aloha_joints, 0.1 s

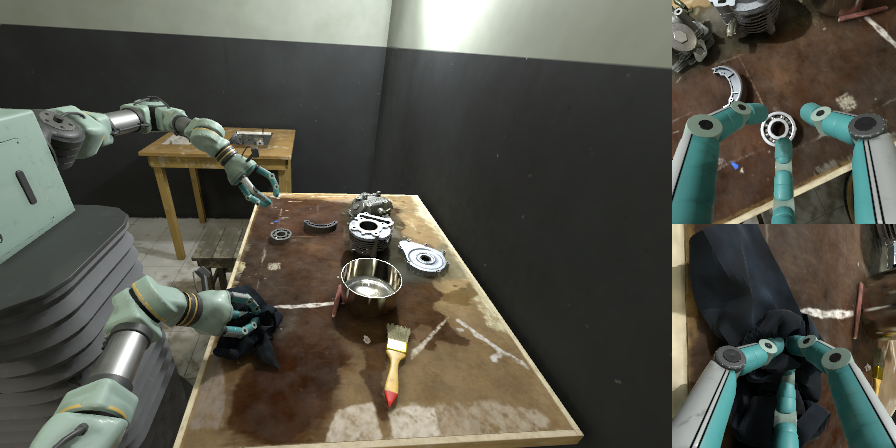R joints 62 29 -93 125 38 -77 148, 466 26 18, 58 49 -66, 81 -45 38, 2, tips 0 -8 148, 7 6 148, -8 7 148. L joints 53 86 -58 131 -136 57 -47, 473 354 151, 69 -22 -69, -6 -97 25, 35, tips 0 26 147, 22 -13 147, -22 -13 147. Torso joints 273. Camera 593 -472 556, 9 86 -51, 100 -7 5
[0.918, 1.498, -1.004, 2.295, -2.382, 0.987, -0.823, 0.25, 0.000, 0.026, 0.147, 0.022, -0.013, 0.147, -0.022, -0.013, 0.147, 1.074, 0.512, -1.630, 2.184, 0.656, -1.348, 2.575, 0.02, 0.000, -0.008, 0.148, 0.007, 0.006, 0.148, -0.008, 0.007, 0.148, 0.273]

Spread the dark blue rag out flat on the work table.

[0.917, 1.497, -1.005, 2.296, -2.387, 0.988, -0.820, 0.24, 0.000, 0.026, 0.147, 0.022, -0.013, 0.147, -0.022, -0.013, 0.147, 1.072, 0.631, -1.642, 2.233, 0.624, -1.263, 2.530, 0.20, 0.000, 0.017, 0.132, -0.022, -0.013, 0.124, 0.021, -0.012, 0.124, 0.274]
